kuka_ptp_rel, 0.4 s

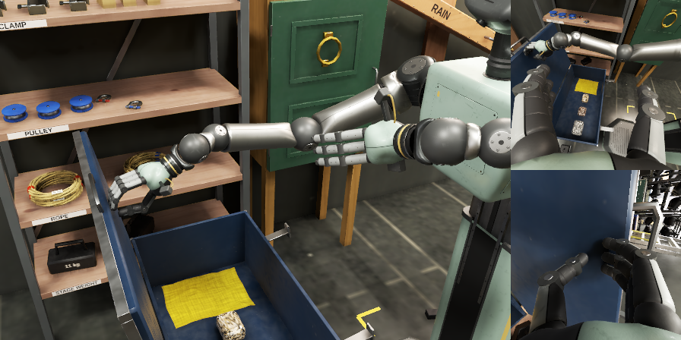R joints 56 20 -26 56 -26 -35 43, 906 -246 1087, 88 12 -47, 46 5 88, 20, tips 0 -21 145, 23 19 146, 0 17 146, -23 14 145. L joints 148 63 -134 126 -8 32 -164, 459 62 1333, 16 -91 -39, -98 -17 0, 126, tips 0 76 145, 23 -74 147, 0 -74 147, -23 -74 147. Torso joints 796. Camera 935 799 1761, -30 -81 -50, -94 35 0

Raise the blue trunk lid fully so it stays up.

R: PTP_REL {A1 0.48, A2 -0.35, A3 -0.16, A4 -1.15, A5 0.27, A6 0.48, A7 -0.39}
R: GRIP(36.0)
R: SET_index({index_x 0.0, index_y 1.1, index_z 0.1})
R: SET_middle({middle_x 0.0, middle_y 3.7, middle_z 0.0})
R: SET_ring({ring_x 0.0, ring_y 6.8, ring_z 0.8})
L: PTP_REL {A1 -0.11, A2 -0.08, A3 -0.01, A4 -0.14, A5 0.07, A6 0.05, A7 -0.04}
